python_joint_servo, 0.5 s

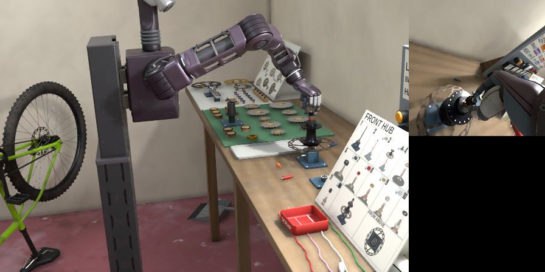R joints 119 14 -131 93 83 -73 118, 566 -87 186, 0 0 -100, 74 -68 0, 10, tips 12 21 104, 13 52 105, 5 36 63, -8 34 56, -18 33 50. Torso joints 664. Base. Camera -22 -1746 673, 12 94 -30, 99 -15 -6
arm.servo_j([2.076, 0.245, -2.291, 1.620, 1.450, -1.269, 2.061])
arm.gripper.move(0.010)
arm.move_thumb(0.012, 0.021, 0.104)
arm.move_index(0.013, 0.052, 0.105)
arm.move_middle(0.005, 0.036, 0.063)
arm.move_ring(-0.008, 0.034, 0.056)
arm.move_little(-0.018, 0.033, 0.050)
torso.move(0.664)
base.move(0.000, 0.000, 0.000)

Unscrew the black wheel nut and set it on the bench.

arm.servo_j([2.079, 0.251, -2.290, 1.630, 1.444, -1.262, 2.053])
arm.gripper.move(0.000)
arm.move_thumb(0.016, 0.051, 0.092)
arm.move_index(0.019, 0.024, 0.091)
arm.move_middle(0.005, 0.036, 0.059)
arm.move_ring(-0.008, 0.034, 0.053)
arm.move_little(-0.017, 0.033, 0.048)
